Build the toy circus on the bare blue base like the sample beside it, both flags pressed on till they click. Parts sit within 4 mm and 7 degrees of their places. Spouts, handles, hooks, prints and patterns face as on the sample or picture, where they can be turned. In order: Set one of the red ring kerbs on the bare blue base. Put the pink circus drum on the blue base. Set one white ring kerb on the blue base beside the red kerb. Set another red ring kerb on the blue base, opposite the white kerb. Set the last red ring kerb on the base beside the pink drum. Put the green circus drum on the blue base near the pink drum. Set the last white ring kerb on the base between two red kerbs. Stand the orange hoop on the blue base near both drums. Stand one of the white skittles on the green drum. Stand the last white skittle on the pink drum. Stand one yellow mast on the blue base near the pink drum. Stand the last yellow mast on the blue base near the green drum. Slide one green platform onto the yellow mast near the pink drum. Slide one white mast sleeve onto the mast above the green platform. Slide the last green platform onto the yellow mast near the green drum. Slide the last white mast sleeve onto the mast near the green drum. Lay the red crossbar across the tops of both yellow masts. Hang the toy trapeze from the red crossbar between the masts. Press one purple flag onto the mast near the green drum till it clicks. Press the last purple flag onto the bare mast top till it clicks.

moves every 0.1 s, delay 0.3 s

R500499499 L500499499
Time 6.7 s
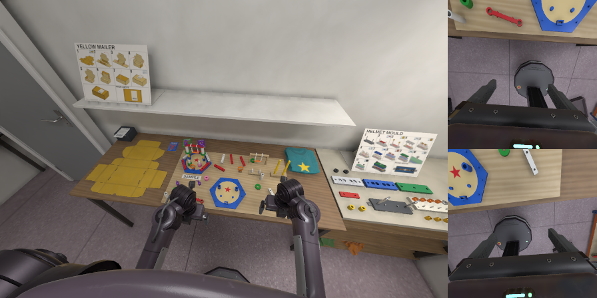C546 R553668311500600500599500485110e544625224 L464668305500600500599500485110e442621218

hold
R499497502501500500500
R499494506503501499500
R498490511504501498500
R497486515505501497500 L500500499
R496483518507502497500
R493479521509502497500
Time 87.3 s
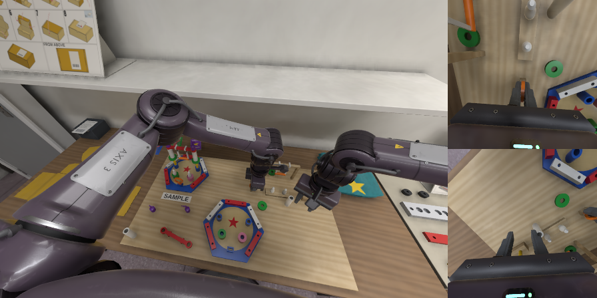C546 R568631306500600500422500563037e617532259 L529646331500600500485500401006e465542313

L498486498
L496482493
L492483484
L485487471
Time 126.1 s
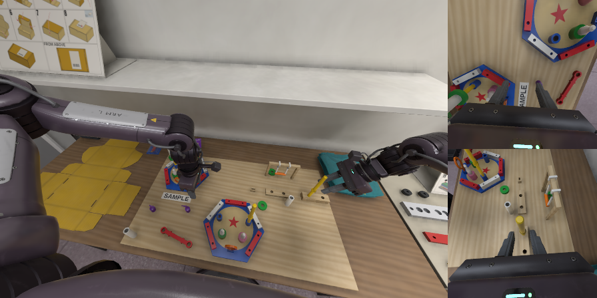C546 R587628322443582508515500599032e626545243 L470631321500600500485500401058e404531304

hold
hold
hold
hold
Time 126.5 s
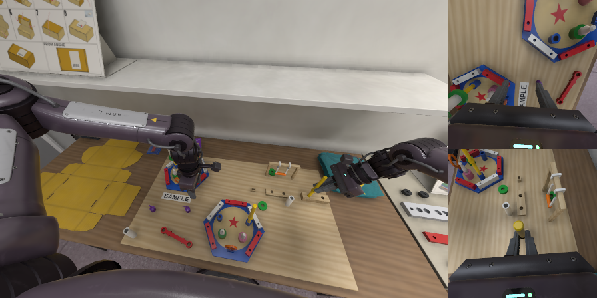C546 R586630322443582509515500599010e626545243 L470631321500600500485500401058e404531304

R500499499
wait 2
R500491499
R499483499
R498475499
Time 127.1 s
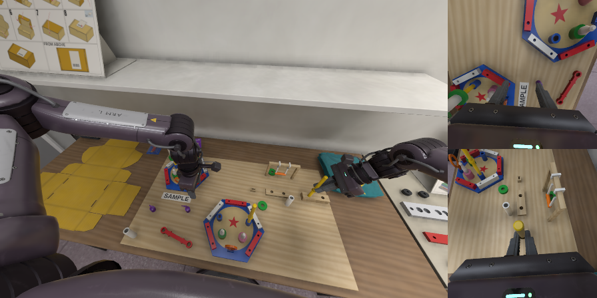C546 R586630322443582509515500599010e626545243 L470631321500600500485500401058e404531304

R494469498500499500500
R483470495500496500500
R472475493500493500500e497490506
R461484491499491500500e496489511
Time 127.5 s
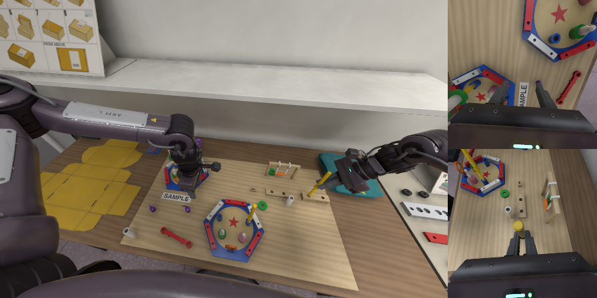C546 R584618321443582508514500599010e626543241 L470631321500600500485500401058e404531304

R454491489500489500500
R450497488500488500500
R450500487500488500500
R449502487500488501500
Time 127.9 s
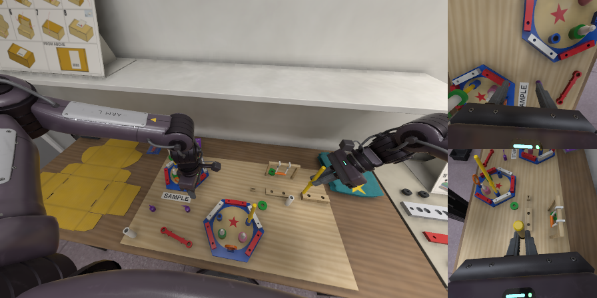C546 R569612318443582501501500600010e625540244 L470630321500600500485500401058e404531304

R449502488500488501500
R450502488500488500500
R450502488500488500500e484493532
R450502488500488500500
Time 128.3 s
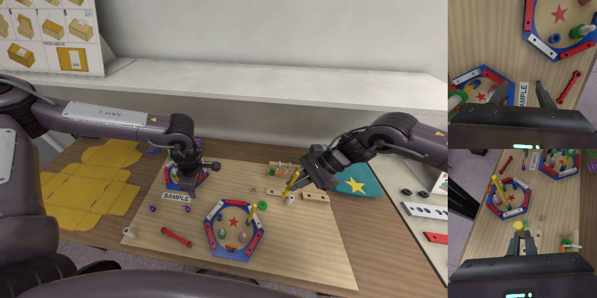C546 R547613313444582490482500598010e622539254 L470630321500600500485500401058e404531304

R451501488501489500500
R450502487501489501500
R451502487500488501500
R453502488500488500500
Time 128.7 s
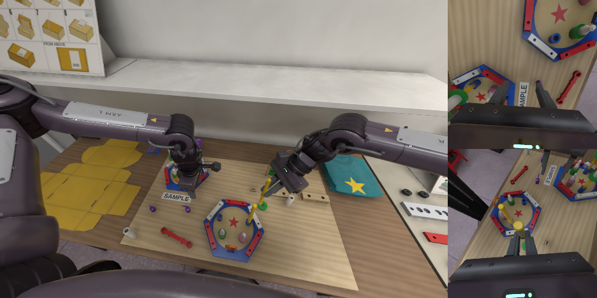C546 R525615307447582480465500593010e614537268 L470631321500600500485500401058e404531304

R455503489500489500500e464498532
R460505490500491500500
R466506491500492500500
R478507494500495501500
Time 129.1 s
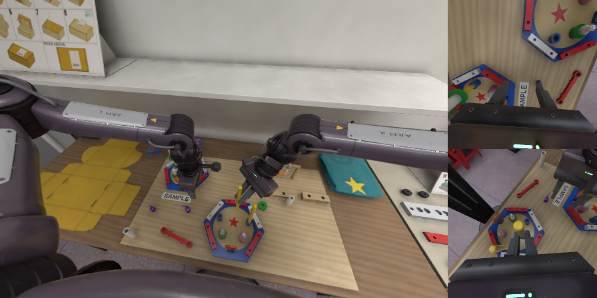C546 R504616302451582470448500585010e600537282 L470631321500600500485500401058e404531304

R489507496501497501500
R497505498
R500501499
hold
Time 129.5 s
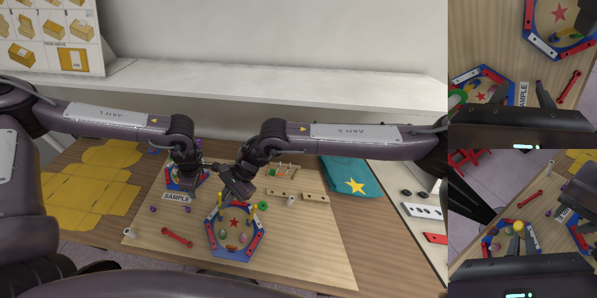C546 R493620300454582466441500581010e591539289 L470631321500600500485500401058e405532304

hold
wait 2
R502500499
hold
hold
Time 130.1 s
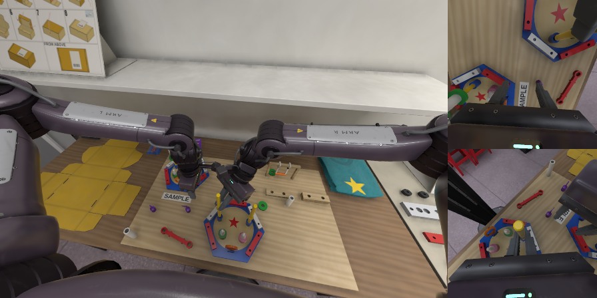C546 R493620300454582466441500580010e590539289 L470631321500600500485500401058e404532304

hold
R501500499
R501502499
R501504499500500499500
R500505499
R500505499
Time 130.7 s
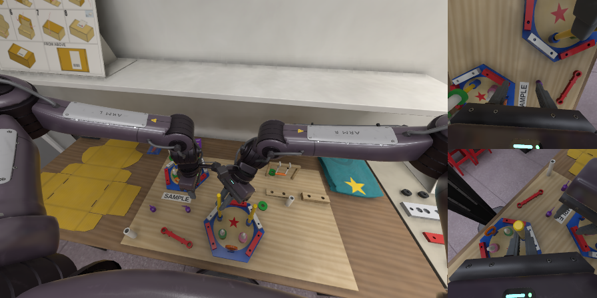C546 R494621300454582466441500580010e590539289 L470631321500600500485500401058e404532304

R500504498
R501505498
R501507498
R500500499
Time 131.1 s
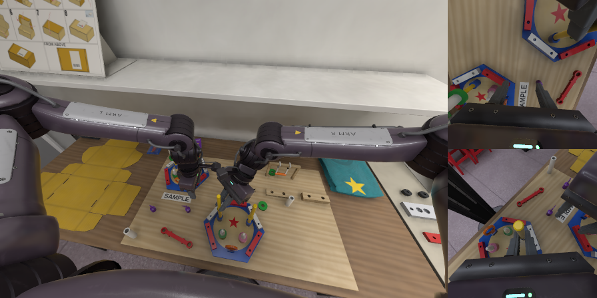C546 R493622300454582466441500580010e590540290 L470631321500600500485500401058e404532304

hold
R500500499
hold
hold
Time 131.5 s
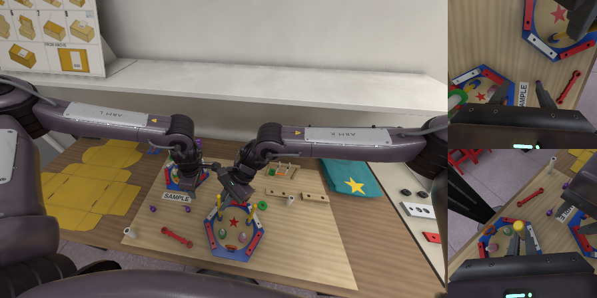C546 R493622300454582466441500581010e590540290 L470631321500600500485500401058e404532304

hold
R501496498
R501493497
R501494498500500501500
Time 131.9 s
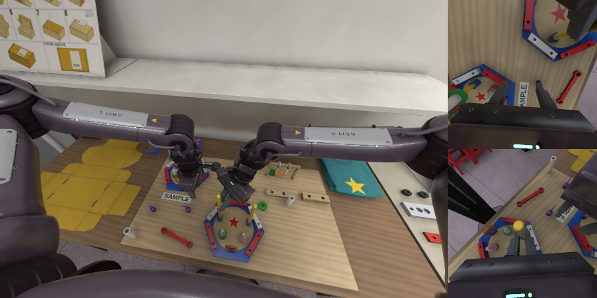C546 R493622300454582466441500580010e590540290 L470631321500600500485500401058e404532304

hold
hold
R500499499
hold
